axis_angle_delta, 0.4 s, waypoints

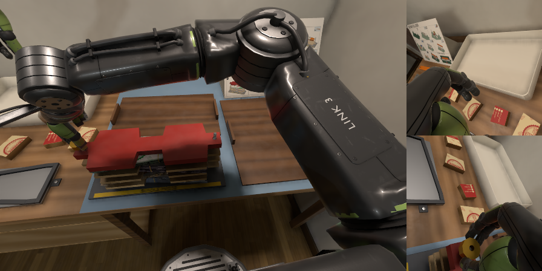R 405 233 171, 1 0 -100, 71 70 1, 23, tips 15 27 124, 24 66 125, 6 64 125, -11 43 56, -22 42 51. L 562 331 311, 2 -1 -100, -69 -72 0, 59, tips 15 -10 124, 24 -83 126, 7 -84 126, -10 -40 66, -22 -39 60. Base. Head -10 49. Camera 99 -11 494, 64 -12 -76, -18 -98 0

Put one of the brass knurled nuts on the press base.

right position: 0.0 0.0 -0.7; rotation: -0.37 0.91 0.15 0.1; gripper: 0.8; thumb: 0.2 1.6 -0.4; index: -0.1 -1.0 -0.3; middle: 0.0 -0.6 -0.2; ring: 0.0 0.0 0.0; little: 0.1 0.0 0.0
left position: 0.0 0.0 0.0; gripper: 5.9; thumb: 0.0 0.0 0.0; index: 0.0 0.0 0.0; middle: 0.0 0.0 0.0; little: 0.0 0.0 0.0
base: 0.0 0.0 0.0
